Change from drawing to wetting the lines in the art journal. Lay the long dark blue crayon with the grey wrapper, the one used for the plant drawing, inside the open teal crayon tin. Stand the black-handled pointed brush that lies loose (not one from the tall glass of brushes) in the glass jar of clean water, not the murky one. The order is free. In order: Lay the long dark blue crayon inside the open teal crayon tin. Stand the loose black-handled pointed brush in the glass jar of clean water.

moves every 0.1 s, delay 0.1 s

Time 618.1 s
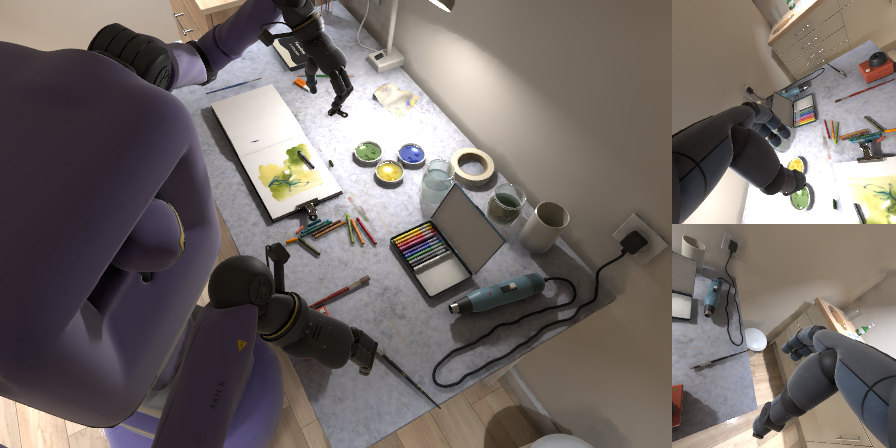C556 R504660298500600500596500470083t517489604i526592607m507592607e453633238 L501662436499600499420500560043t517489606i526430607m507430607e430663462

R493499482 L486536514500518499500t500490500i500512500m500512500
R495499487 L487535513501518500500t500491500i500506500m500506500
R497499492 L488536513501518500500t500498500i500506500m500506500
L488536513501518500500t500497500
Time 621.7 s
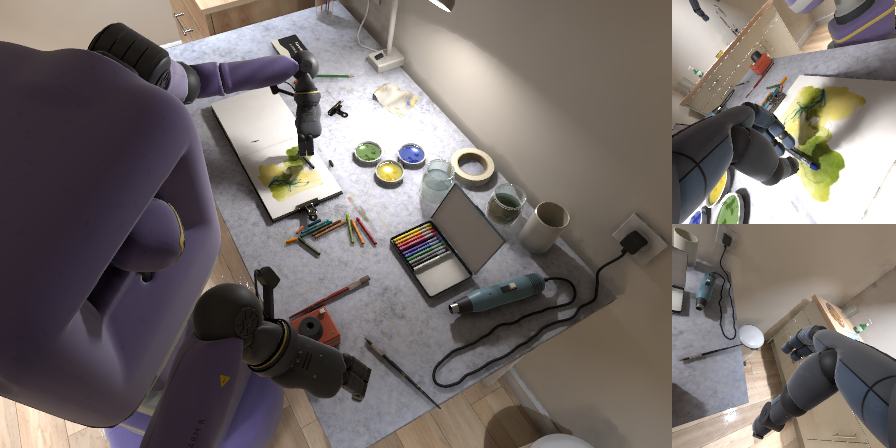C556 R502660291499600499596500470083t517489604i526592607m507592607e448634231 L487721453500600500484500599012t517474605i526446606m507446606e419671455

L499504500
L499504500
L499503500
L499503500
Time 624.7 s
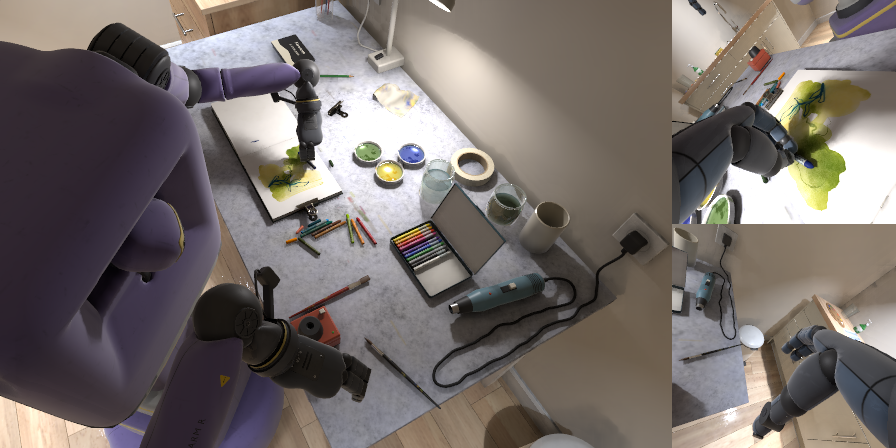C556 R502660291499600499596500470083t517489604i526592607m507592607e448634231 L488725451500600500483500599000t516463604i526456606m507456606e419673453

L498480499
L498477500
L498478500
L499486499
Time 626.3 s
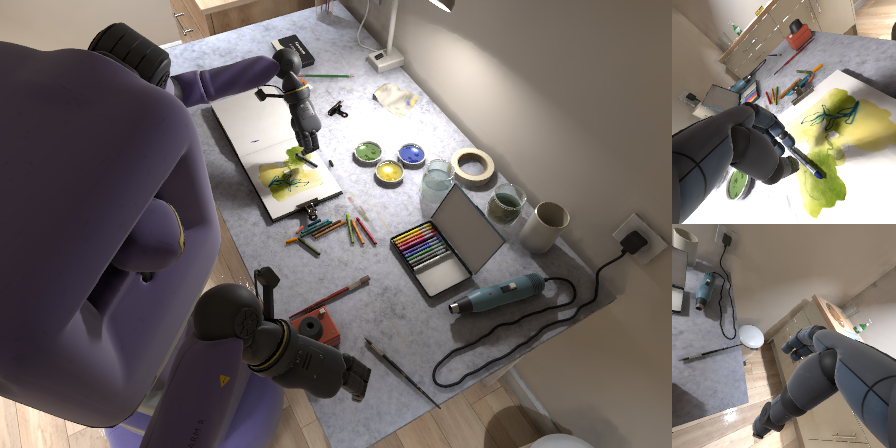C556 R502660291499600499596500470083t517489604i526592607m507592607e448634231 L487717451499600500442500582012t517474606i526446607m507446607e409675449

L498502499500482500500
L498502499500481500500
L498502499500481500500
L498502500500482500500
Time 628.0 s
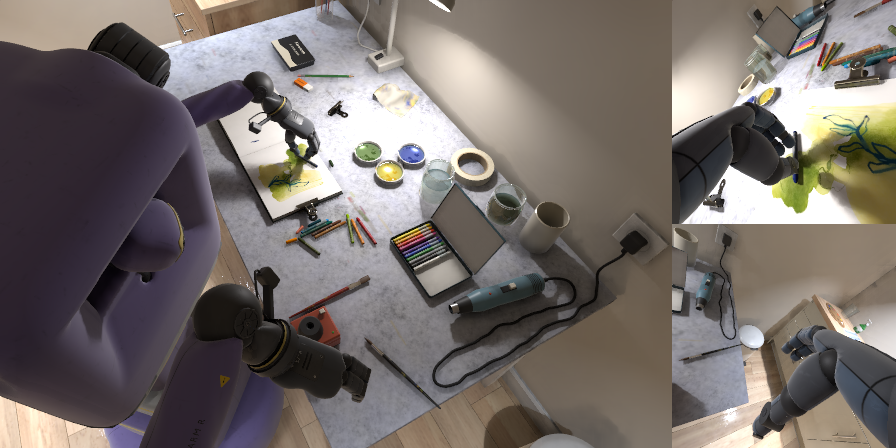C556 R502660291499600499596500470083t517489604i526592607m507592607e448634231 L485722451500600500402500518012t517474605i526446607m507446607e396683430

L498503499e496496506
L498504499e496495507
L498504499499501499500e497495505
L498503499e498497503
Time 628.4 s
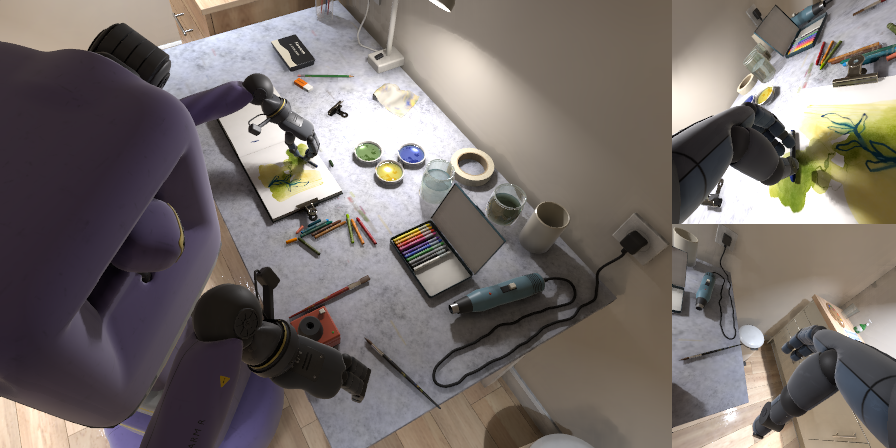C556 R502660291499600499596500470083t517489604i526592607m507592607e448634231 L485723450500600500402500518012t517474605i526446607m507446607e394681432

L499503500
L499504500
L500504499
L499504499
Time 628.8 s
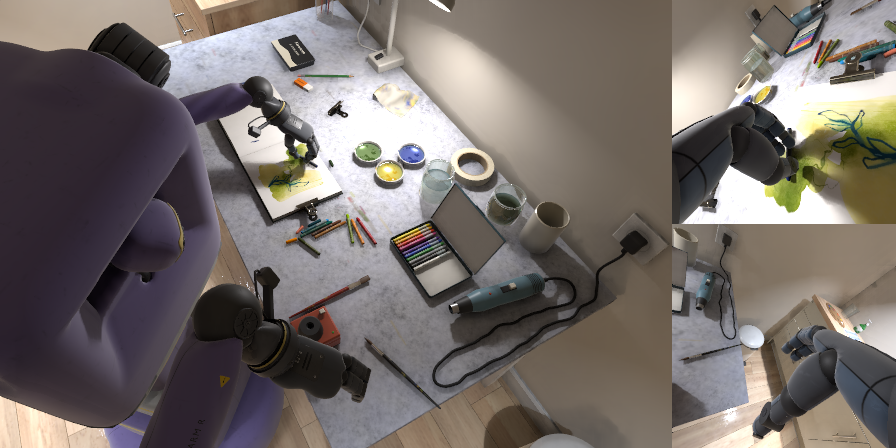C556 R502660291499600499596500470083t517489604i526592607m507592607e448634231 L485725450500600500402500518012t517474605i526446607m507446607e393681432

L499503500
L499499500
L499498500
hold
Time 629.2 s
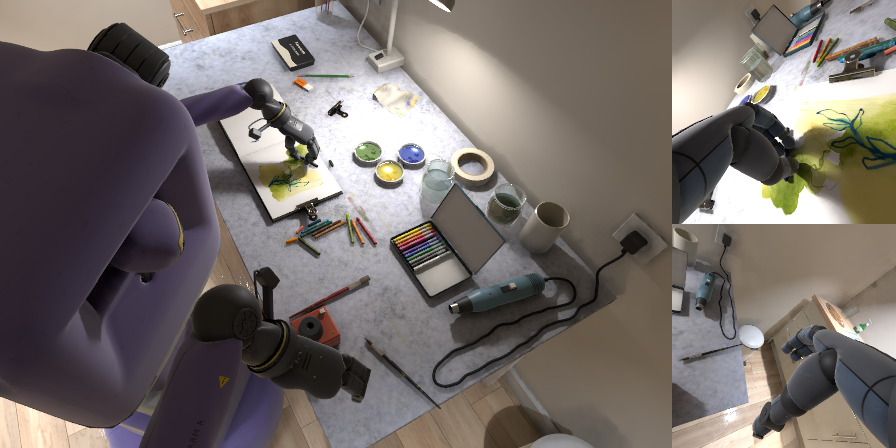C556 R502660291499600499596500470083t517489604i526592607m507592607e448634231 L485726450501600499402501519012t517474605i526446606m507446606e394681432

hold
Li500499500m500499500
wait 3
L498499500
hold
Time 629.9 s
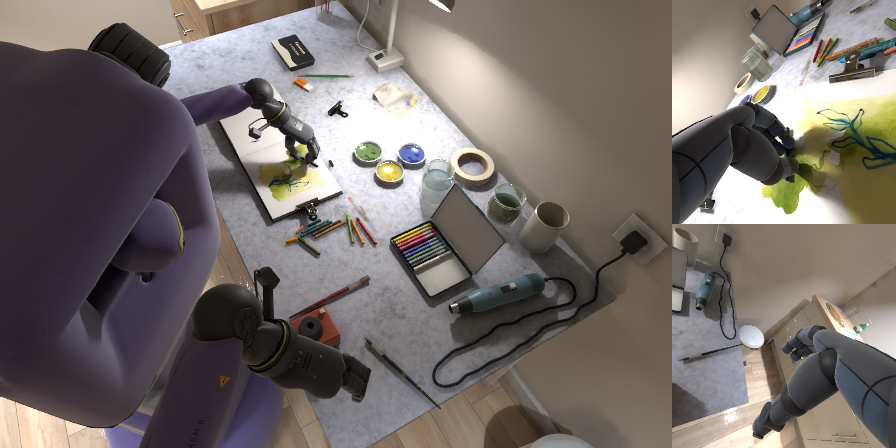C556 R502660291499600499596500470083t517489604i526592607m507592607e448634231 L485726450500600500402500518012t517473605i526446606m507446606e394681432

L499500500
hold
hold
L502499499t500497500i500503500m500503500
L504499499t500496500i500504500m500504500
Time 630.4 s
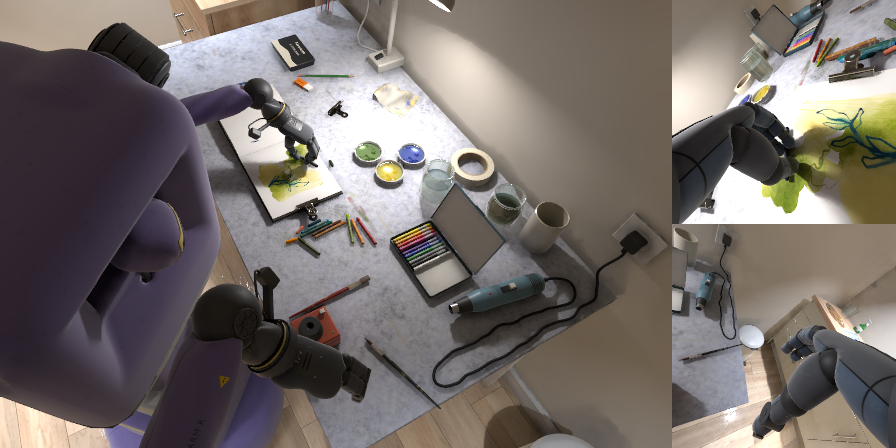C556 R502660291499600499596500470083t517489604i526592607m507592607e448634231 L485726450500600500402500518012t517473605i526446606m507446606e394681432

L504499499t500496500i500504500m500504500
L503499499t500496500i500504500m500504500
Lt500496500i500504500m500504500
Lt500496500i500504500m500504500
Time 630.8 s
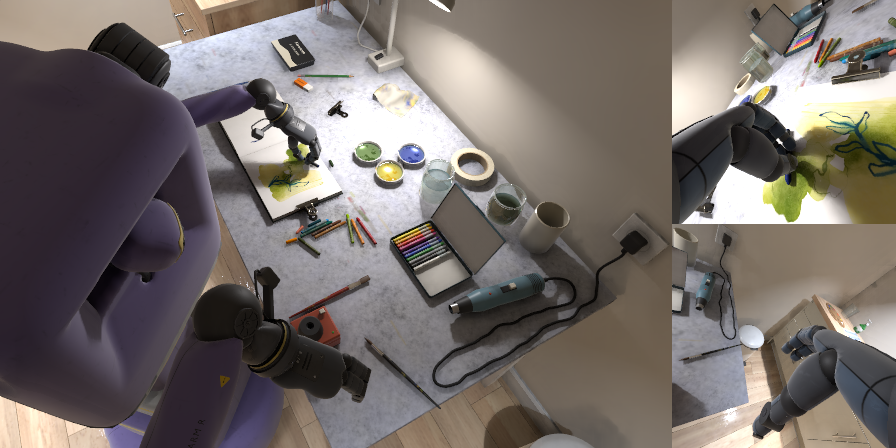C556 R502660291499600499596500470083t517489604i526592607m507592607e448634231 L487726450500600499402500518004t517470606i526451606m507451606e395681433

Lt500495500i500504500m500504500
Lt500497499i500501500m500501500
Lt500491497i500506498m500503499
L499499500t500485494i500510495m500506497
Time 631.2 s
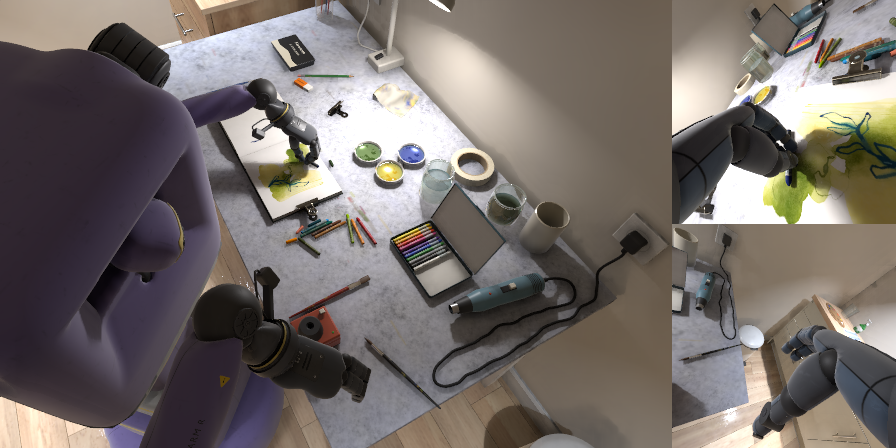C556 R502660291499600499596500470083t517489604i526592607m507592607e448634231 L487726450500600500402500518000t518468606i526453607m507453607e395681433

L499496500t500484494i500511495
L499492500
L499486500
L499480500
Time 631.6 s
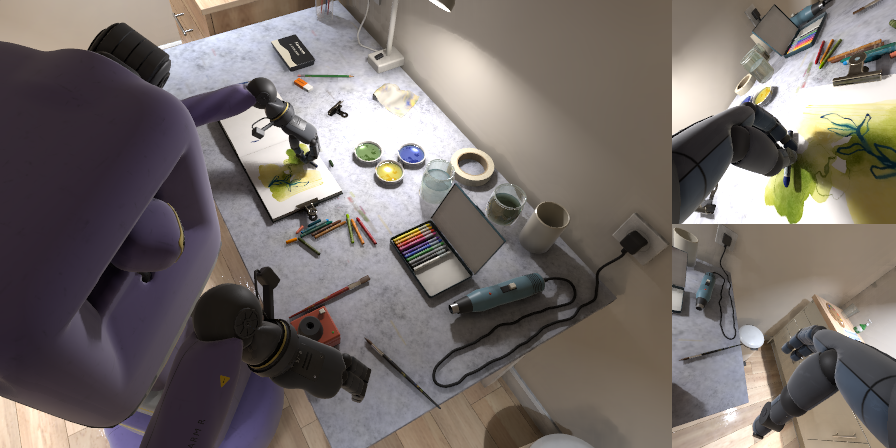C556 R502660291499600499596500470083t517489604i526592607m507592607e448634231 L487725450500600499402500518000t520464605i526455606m507455606e395681433

L498477499
L498478499
L499486500
hold
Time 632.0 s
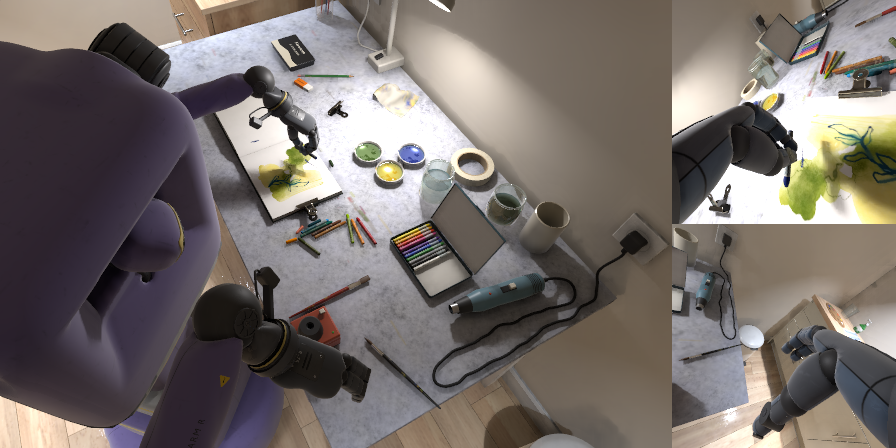C556 R502660291499600499596500470083t517489604i526592607m507592607e448634231 L487716450500600500402500518000t520464605i526455606m507455606e394679436

L499498499
hold
L500499498
L508499491500499500500
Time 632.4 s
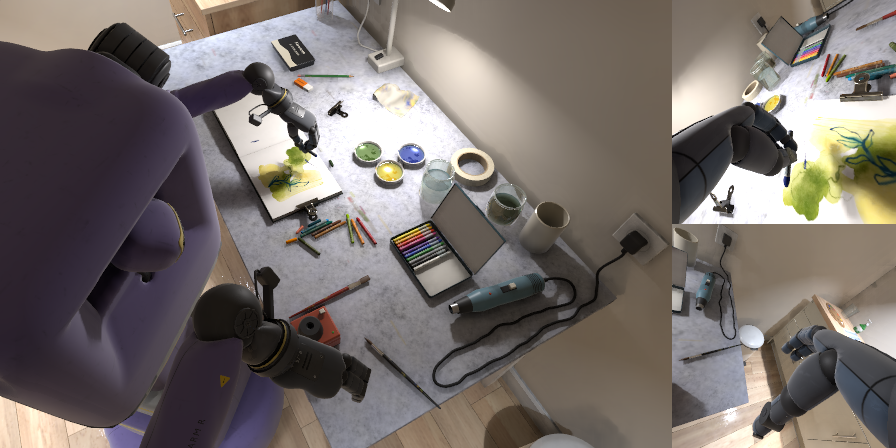C556 R502660291499600499596500470083t517489604i526592607m507592607e448634231 L487715450500600499402500518000t520464605i526455606m507455606e395679436

L517499482500496500500
L527500472500491500500e524519483
L533500464500487500500e532524473
L536498461500485500500e535522471
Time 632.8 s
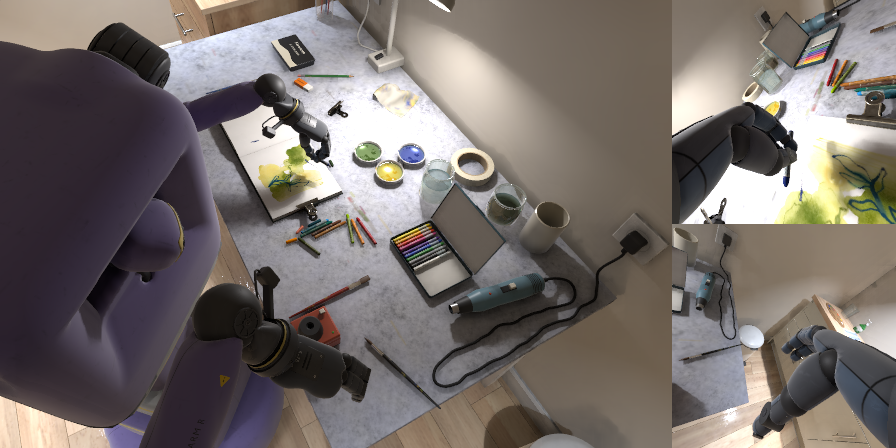C556 R502660291499600499596500470083t517489604i526592607m507592607e448634231 L496716440500600499400500509000t520464605i526455606m507455606e401684432

L536498461500484499500e535515480
L536498461500485499500e535511487
L536498462500485500500e539509484
L536498462500484500500e541507480
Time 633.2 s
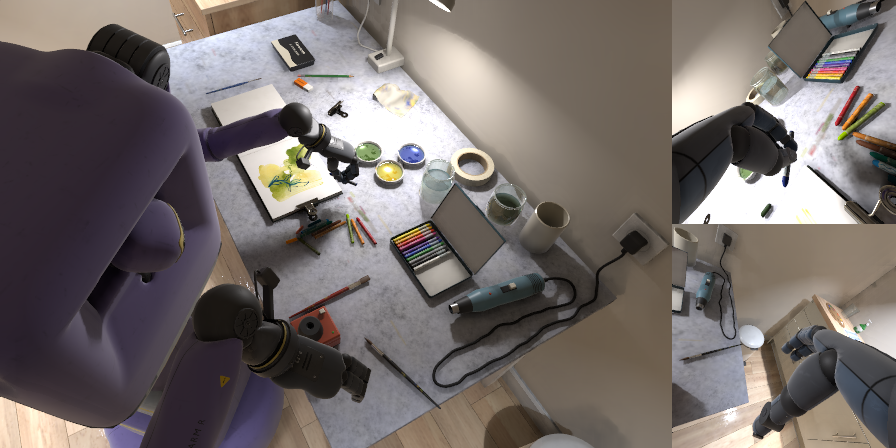C556 R502660291499600499596500470083t517489604i526592607m507592607e448634231 L513716423500600500401500486000t520464605i526455606m507455606e416691423

L536499461500484500500e542505480
L536499461500485499500e544501482
L537498461500485499500e546497482
L536498462499485500500e547494479
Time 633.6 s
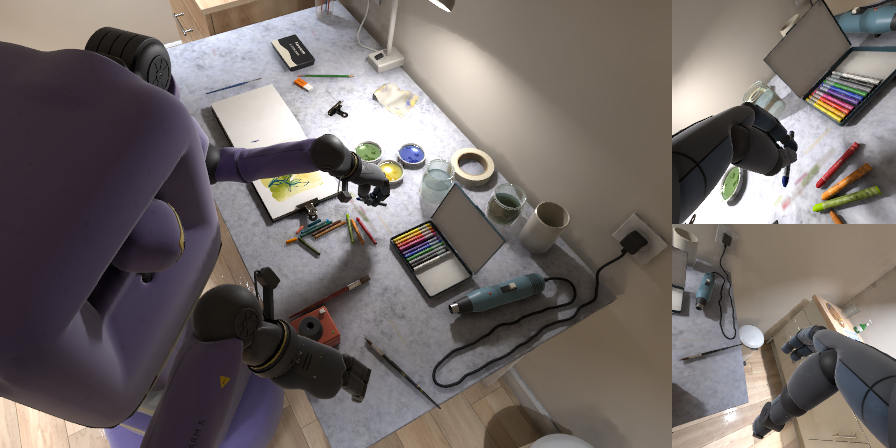C556 R502660291499600499596500470083t517489604i526592607m507592607e448634231 L530716406500600500407500463000t520463605i526455606m507455606e434693415

L536498461499485500500e548490480
L536499461500485500500e549485480
L536500462500485500500e549481477
L535502462499485500500e548476475
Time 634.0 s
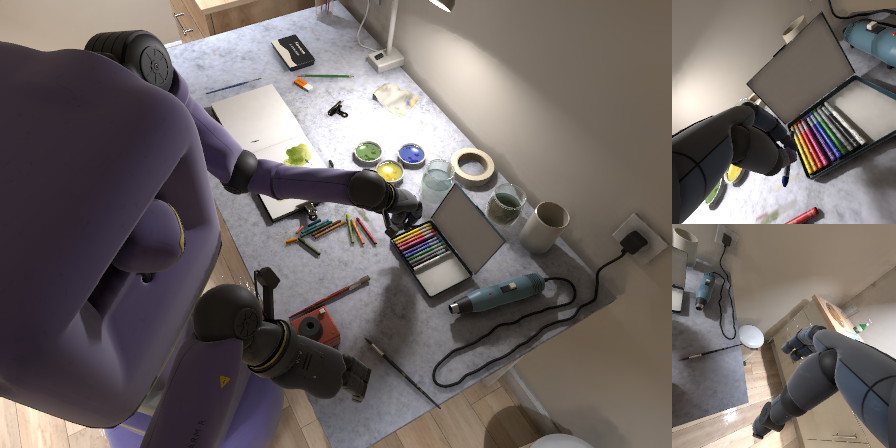C556 R502660291499600499596500470083t517489604i526592607m507592607e448634231 L546716389500600501418500443000t520463605i526455606m507455606e455689406

L534504463499486499500e546471474
L529508469500488499500e539470473
L524512475500490500500e531472468
L519515480499493500500e523475468
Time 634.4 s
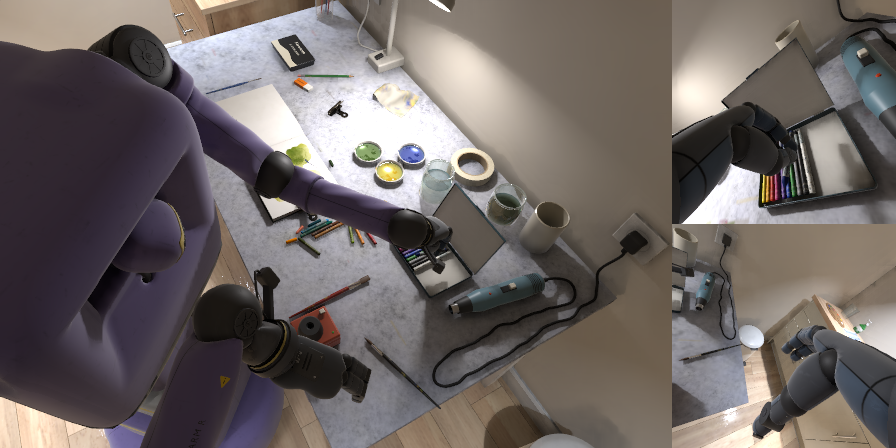C556 R502660291500600499596500470083t517489604i526592607m507592607e448634231 L561719374500600501431501428000t520463605i526455606m507455606e474677395

L514516484499496499500e518478473
L508515491
L502512497
L499509500
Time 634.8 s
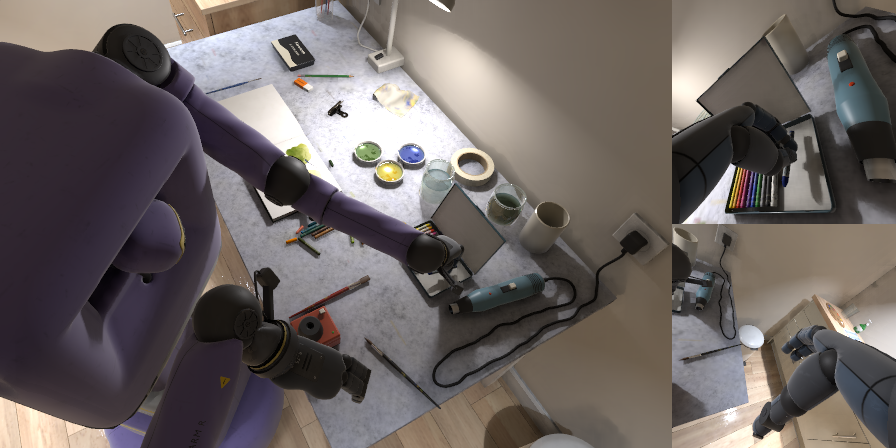C556 R502660291499600499596500470083t517489604i526592607m507592607e448634231 L566726368500600500435500424000t520463605i526455606m507455606e482668384

L498505500
L498502500
hold
hold
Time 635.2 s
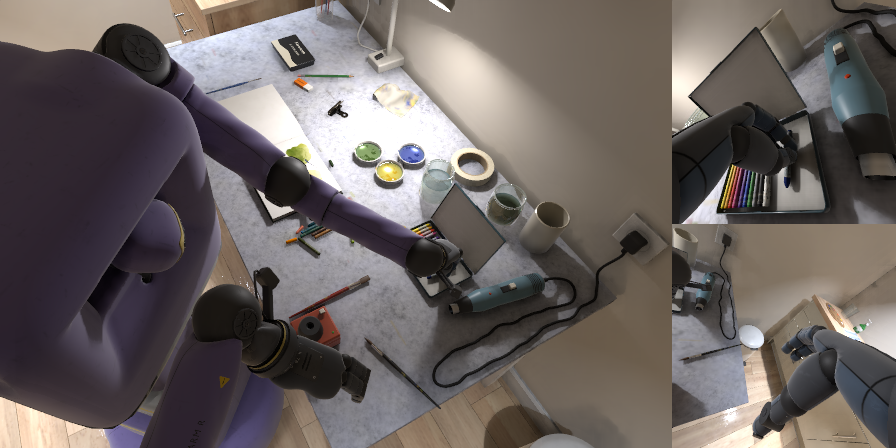C556 R502660291500600499596500470083t517489604i526592607m507592607e448634231 L566729368501600500435501424000t520464605i526455606m507455606e483667383

hold
Lt499489495i500507496m500503498
Lt498498498i500501498m500498499
L498499500t497507500i500494500m500493500
Lt497510501i500491501m500491501
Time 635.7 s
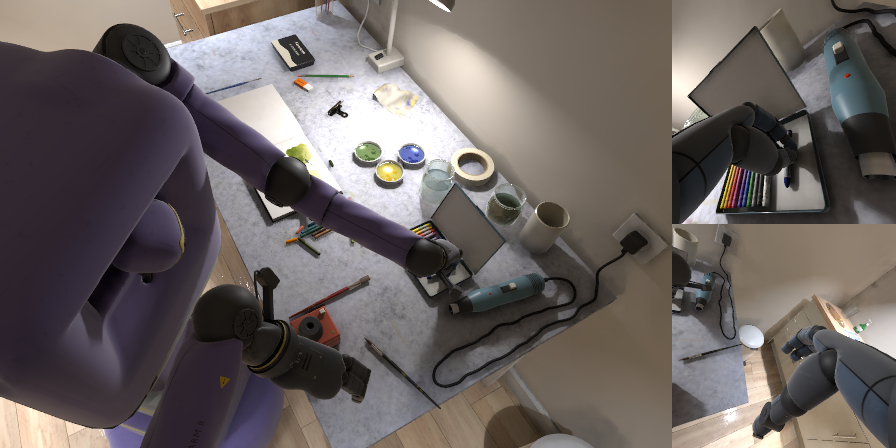C556 R502660291499600499596500470083t517489604i526592607m507592607e448634231 L566729368501600500435500424000t520464605i526454606m507454606e482667383

Li500492501m500491501
Lt498508501i500493501m500493501
Lt499503501i500495501m500495501
Lt500501500
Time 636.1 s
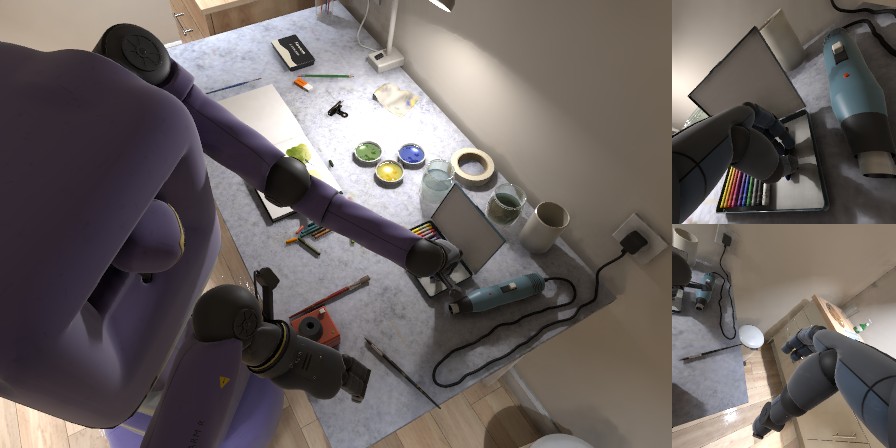C556 R502660291499600499596500470083t517489604i526592607m507592607e448634231 L566729368501600500435500424011t517473606i526446606m507446606e482667382

hold
L497499500
L496499499i500500501m500499500
L496499498m500501500
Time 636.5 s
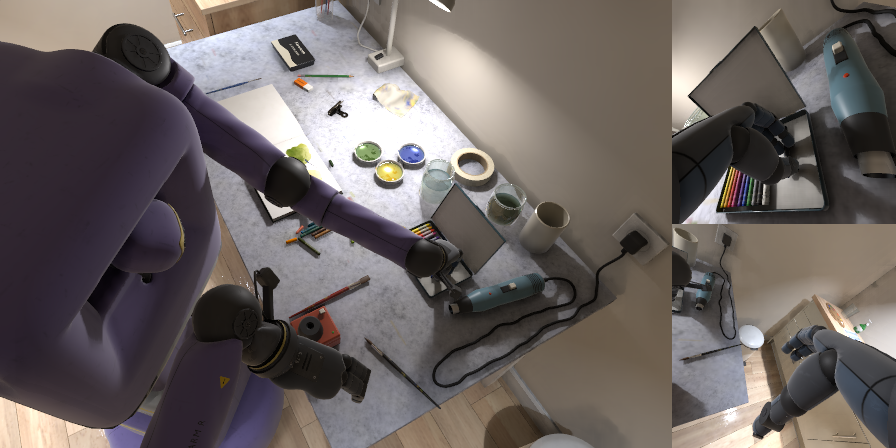C556 R502660291499600499596500470083t517489604i526592607m507592607e448634231 L566729368501600500435500424015t517474606i526443607m507443607e482668383

L497499498i500501500
L497499498t500497499i500503499
L497499499t500493498i500505498m500503499
Lt501490497i500507497m500504498
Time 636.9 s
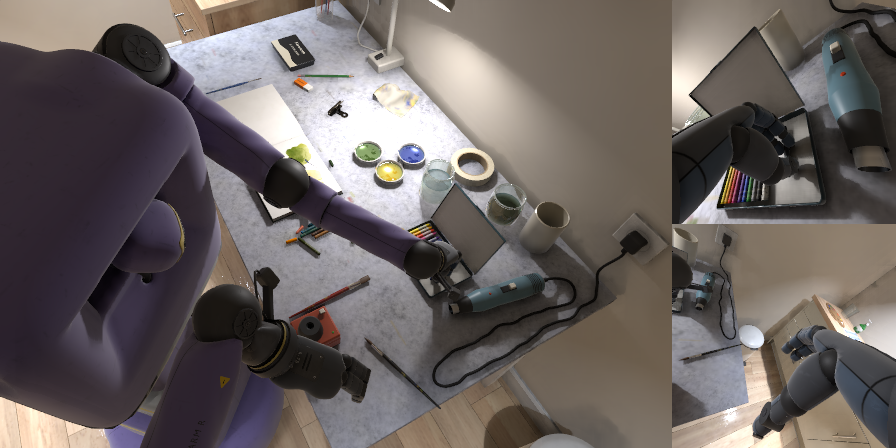C556 R502660291499600499596500470083t517489604i526592607m507592607e448634231 L565729367501600500435501424014t517474605i526444607m507444607e482668382

Lm500503499
Lt500497499i500503499m500501500
Lt499503501i500500501m500498501
Lt499504502i500499501
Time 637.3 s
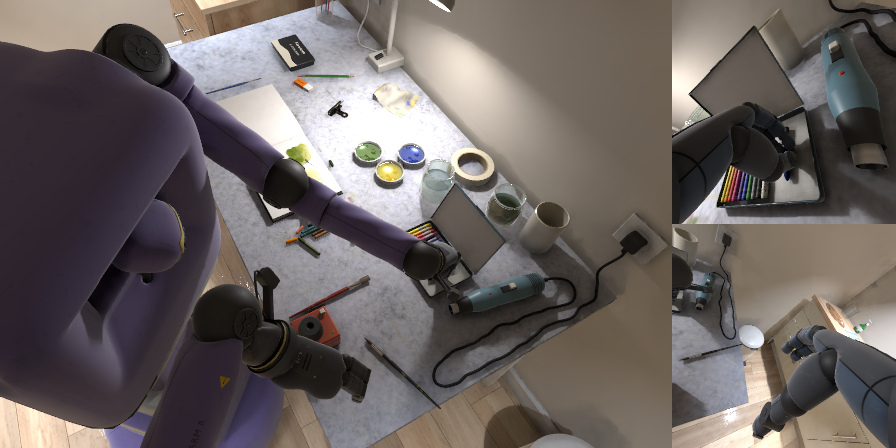C556 R502660291499600499596500470083t517489604i526592607m507592607e448634231 L565729366501600500435500424001t518466603i526449605m507449605e482668382

hold
L498499502
Lm500499500
Lt500502500
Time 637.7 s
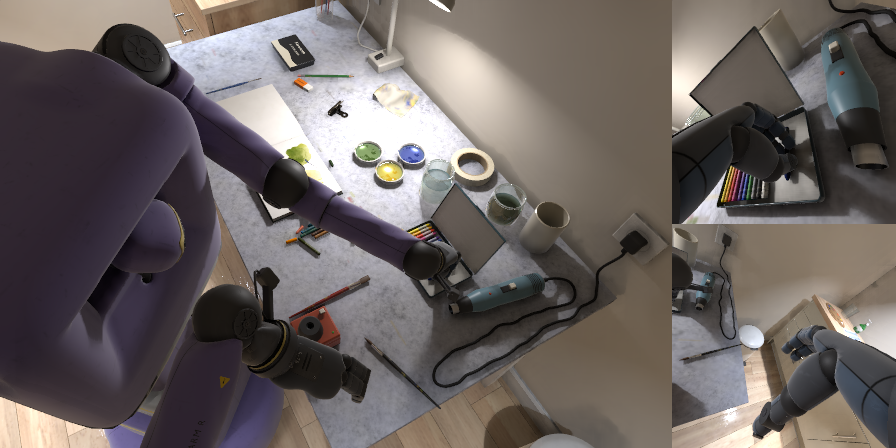C556 R502660291499600499596500470083t517489604i526592607m507592607e448634231 L565729367501600500435500424006t517469605i526448606m507448606e482668382

hold
Lm500499501
L498498501t499502501i500499501
L498495501
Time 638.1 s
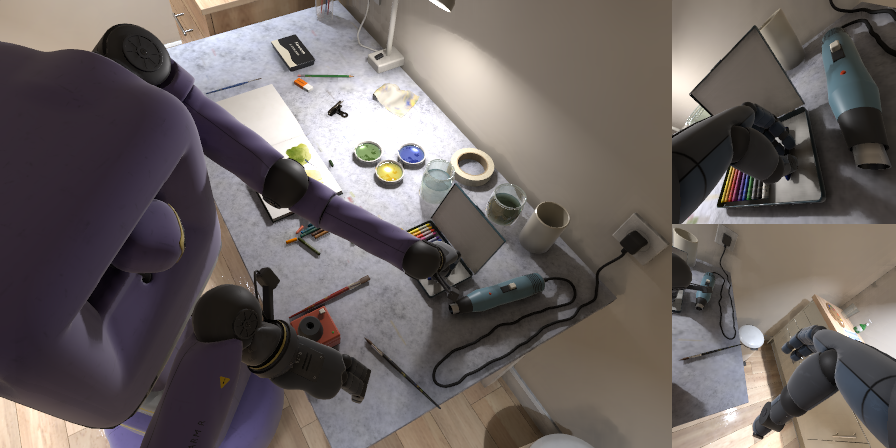C556 R502660291499600499596500470083t517489604i526592607m507592607e448634231 L565729367501600500435500424008t517471605i526448606m507448606e481669383

L498490499500501500500
L495483491500505500500m500499500
L492479482500509500500t500501500i500499500
L490480476500513500500
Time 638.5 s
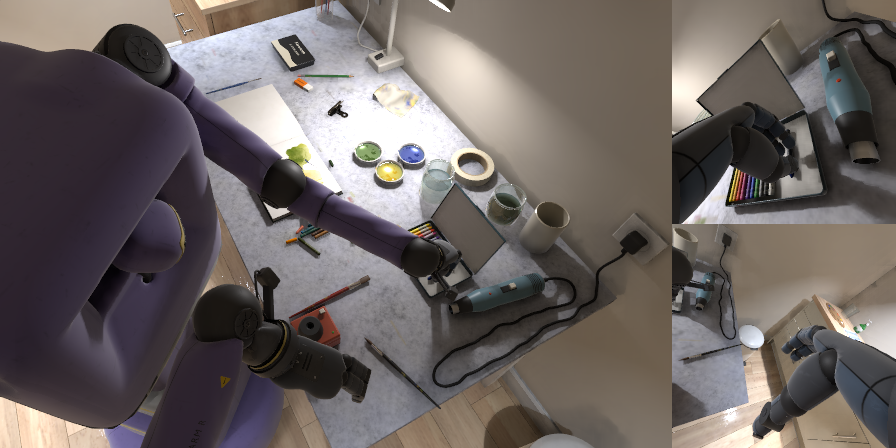C556 R502660291499600499596500470083t517489604i526592607m507592607e448634231 L564724364500600500431500428010t517473606i526447606m507447606e480670384

L489482473500516500500
L488486471500517500500
L488488470500518500500
L488491470500517500500
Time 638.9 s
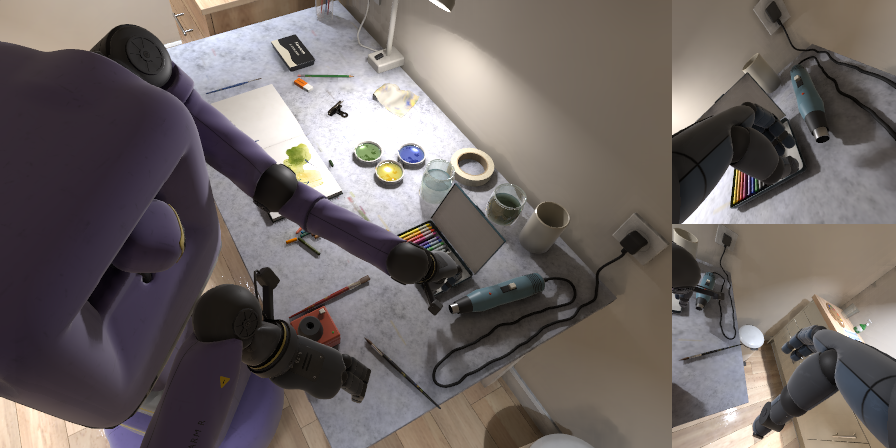C556 R502660291499600499596500470083t517489604i526592607m507592607e448634231 L559718352500600500416500446012t517473606i526446606m507446606e477674384

L488493470500517500500
L488495470500517500500
L488497469500517500500
L488499469500517500500
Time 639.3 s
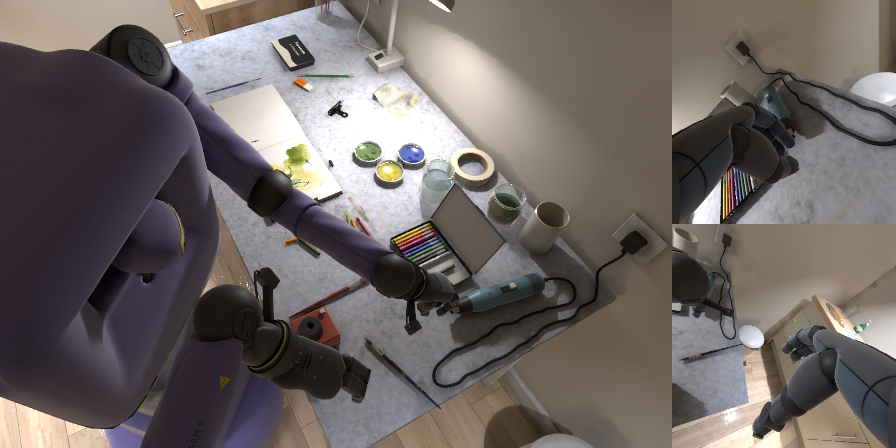C556 R502660291499600499596500470083t517489604i526592607m507592607e448634231 L555716338500600500405500470012t517474606i526446606m507446606e474676382

L488499470500517500500
L488500470500517500500e501497495
L488502469499517500500
L489504470499517500500
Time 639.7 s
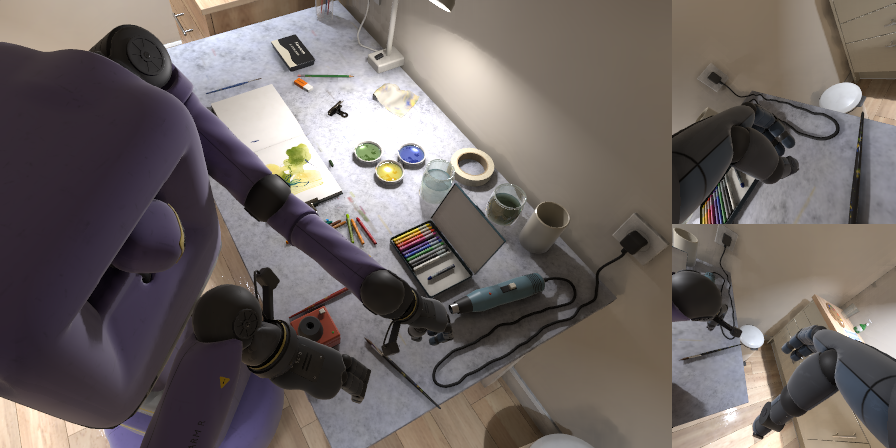C556 R502660291499600499596500470083t517489604i526592607m507592607e448634231 L550716324500600500400500496012t517474606i526446606m507446606e473675379

L488506470500517500500e503494492
L489509474500515499500e507492496
L491512478500513500500e507492496
L493513483499509500500e507492494
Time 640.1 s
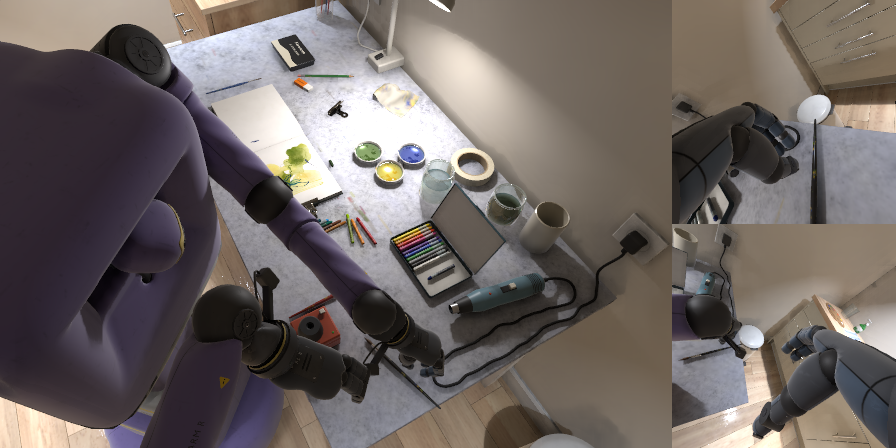C556 R502660291500600499596500470083t517489604i526592607m507592607e448634231 L546720312501600500402501520012t517474606i526446606m507446606e474673377

L494513487499505500500e505492493
L496507493e503494494
hold
hold
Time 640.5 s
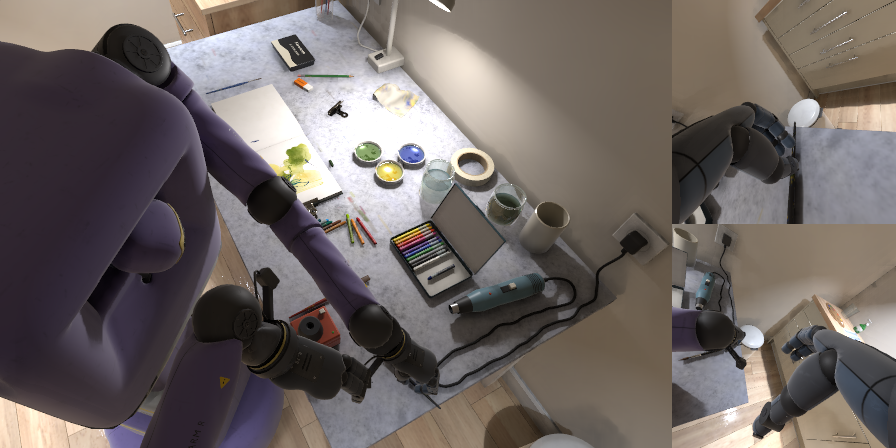C556 R502660291500600499596500470083t517489604i526592607m507592607e448634231 L544725307500600500404500526012t517474606i526446606m507446606e476671375

hold
L499499501
L499501502500501500500
L499502504
L498503504
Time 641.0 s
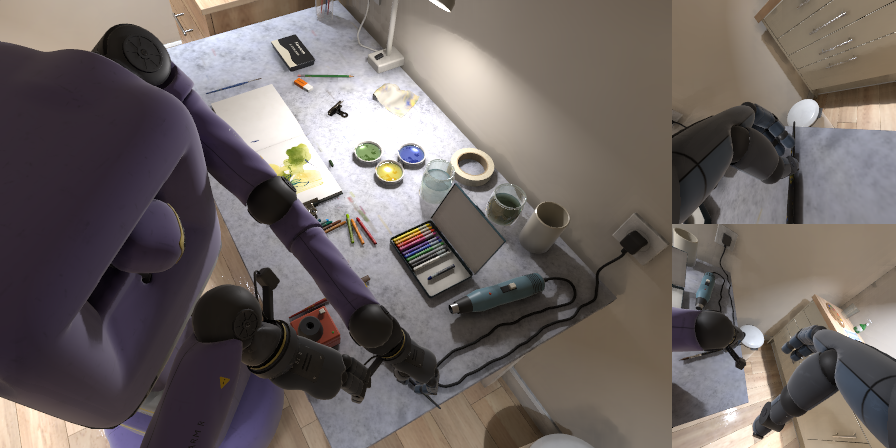C556 R502660291499600500596500470083t517489604i526592607m507592607e448634231 L544726307500600500404500527012t517474606i526446606m507446606e476671375

L498503504
L498503504
L498503503
L499503502
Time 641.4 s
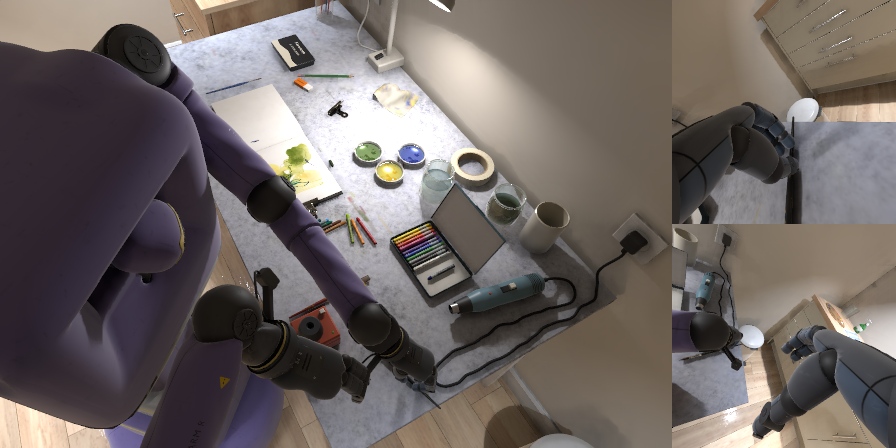C556 R502660291499600499596500470083t517489604i526592607m507592607e448634231 L543727309500600500404500527012t517474606i526446606m507446606e476672376

L499504501500501500500
L499504500
L499504500
L499503501
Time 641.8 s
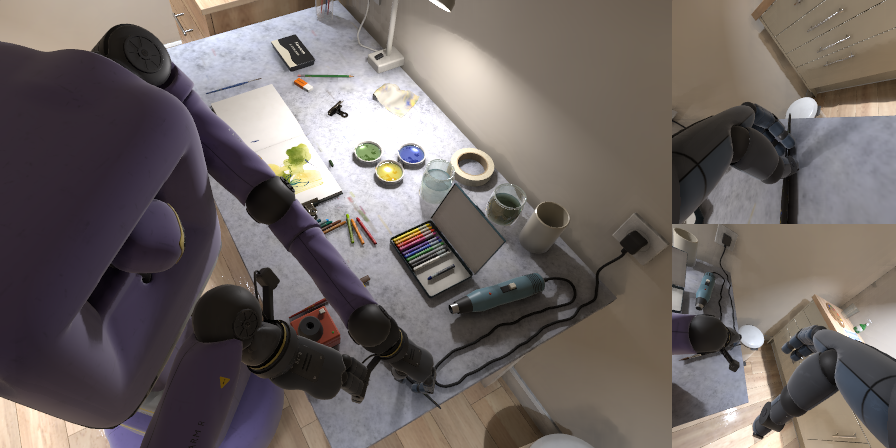C556 R502660291499600499596500470083t517489604i526592607m507592607e448634231 L543730309500600500404500528012t517474606i526446606m507446606e475672376

L499498501
hold
hold
hold
